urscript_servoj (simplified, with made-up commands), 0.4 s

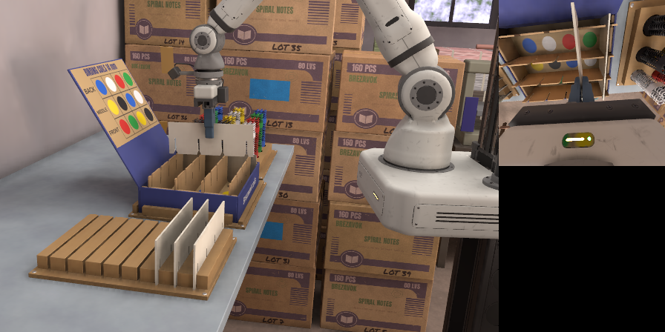R joints 15 29 110 -1 45 -4, 531 -131 147, -5 0 -100, -18 -98 1, 2. Torso joints 544. Base. Camera 458 1178 447, -2 -96 -28, -100 1 4
servoj([0.2663, 0.5005, 1.9130, -0.0167, 0.7775, -0.0712])
rq_move(250)
set_torso([0.544])
set_base([0.000, 0.000, 0.0000])

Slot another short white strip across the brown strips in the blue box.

servoj([0.2664, 0.5532, 1.9238, -0.0182, 0.7141, -0.0693])
rq_move(255)
